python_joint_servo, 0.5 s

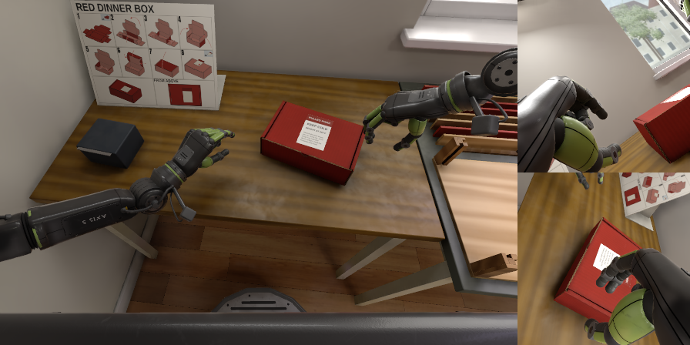R joints 75 72 -78 104 106 -58 -37, 448 -279 980, 0 0 -100, 46 89 -1, 42, tips 16 18 124, 23 75 125, 6 76 125, -10 40 66, -22 39 59. L joints 38 50 -79 100 -108 -32 161, 497 78 911, 63 -60 -50, -36 34 -87, 22, tips 15 -22 124, 15 -73 125, 6 -44 74, -10 -40 66, -21 -39 59. Torso joints 452. Base. Head 0 57. Camera 92 -1 1408, 54 0 -84, 0 -100 0
right.servo_j([1.311, 1.258, -1.365, 1.822, 1.856, -1.013, -0.652])
right.gripper.move(0.042)
right.move_thumb(0.016, 0.018, 0.124)
right.move_index(0.023, 0.075, 0.125)
right.move_middle(0.006, 0.076, 0.125)
right.move_ring(-0.010, 0.040, 0.066)
right.move_little(-0.022, 0.039, 0.059)
left.servo_j([0.669, 0.872, -1.384, 1.741, -1.881, -0.554, 2.805])
left.gripper.move(0.022)
left.move_thumb(0.015, -0.022, 0.124)
left.move_index(0.015, -0.073, 0.125)
left.move_middle(0.006, -0.044, 0.074)
left.move_ring(-0.010, -0.040, 0.066)
left.move_little(-0.021, -0.039, 0.059)
torso.move(0.452)
base.move(0.000, 0.000, 0.000)
head.move(-0.002, 0.999)

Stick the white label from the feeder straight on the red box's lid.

right.servo_j([1.298, 1.362, -1.332, 1.821, 1.935, -1.064, -0.757])
right.gripper.move(0.043)
right.move_thumb(0.015, 0.018, 0.124)
right.move_middle(0.007, 0.076, 0.126)
right.move_little(-0.021, 0.039, 0.059)
left.servo_j([0.672, 0.890, -1.386, 1.742, -1.886, -0.561, 2.821])
left.gripper.move(0.021)
left.move_ring(-0.010, -0.040, 0.065)
